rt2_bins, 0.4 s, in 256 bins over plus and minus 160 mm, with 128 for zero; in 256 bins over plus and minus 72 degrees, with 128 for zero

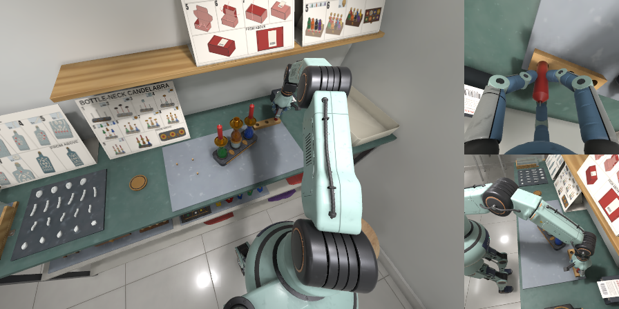R 610 -300 79, 11 0 -99, 15 99 2, 16, tips 0 -16 146, 14 8 146, -14 8 146. Base. Head -20 57. Camera 36 186 746, 51 -19 -84, -35 -94 0

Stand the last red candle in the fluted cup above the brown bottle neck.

0 120 142 162 128 128 128 253 128 128 128 128 128 128 128 128 128 128 128 128 128 128
